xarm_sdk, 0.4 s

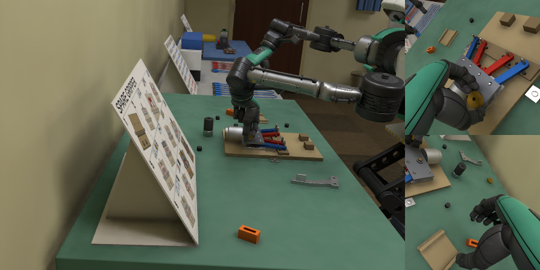R 555 -151 128, 0 -1 -100, 86 51 -1, 67, tips 15 6 125, 21 88 126, 4 88 126, -12 88 122, -28 90 109. L 599 149 53, 0 0 -100, 35 94 0, 31, tips 16 -24 124, 24 -70 125, 6 -70 125, -10 -43 56, -22 -42 51. Base. Camera 746 1240 446, -1 -94 -35, -100 -1 5
right.set_servo_cartesian([555.5, -151.4, 127.8, -179.4, 0.6, 120.4])
right.set_gripper_position(590)
right.move_thumb(15.2, 5.9, 124.5)
right.move_index(20.8, 87.6, 125.5)
right.move_middle(4.0, 87.5, 125.8)
right.move_ring(-12.2, 88.2, 122.0)
right.move_little(-27.5, 90.2, 108.7)
left.set_servo_cartesian([599.5, 149.1, 53.3, 179.9, 0.1, 159.8])
left.set_gripper_position(277)
left.move_thumb(16.2, -23.7, 123.8)
left.move_index(24.0, -69.5, 125.2)
left.move_middle(6.4, -70.4, 125.4)
left.move_ring(-9.9, -43.4, 55.6)
left.move_little(-22.0, -42.1, 50.9)
base.move(0.0, 0.0, 0.0)

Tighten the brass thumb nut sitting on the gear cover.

right.set_servo_cartesian([555.4, -151.3, 127.9, -179.4, 0.6, 120.4])
right.set_gripper_position(586)
right.move_thumb(14.9, 6.5, 124.5)
right.move_index(20.9, 87.1, 125.6)
right.move_middle(4.0, 87.4, 125.8)
right.move_ring(-12.2, 88.1, 122.0)
left.set_servo_cartesian([598.7, 149.3, 52.8, 179.8, -0.1, 168.3])
left.set_gripper_position(288)
left.move_thumb(15.2, -22.8, 123.9)
left.move_index(24.0, -70.3, 125.2)
left.move_middle(6.3, -70.5, 125.4)
left.move_ring(-9.8, -40.3, 64.6)
left.move_little(-21.2, -39.8, 58.0)
base.move(-0.2, 0.0, 0.0)
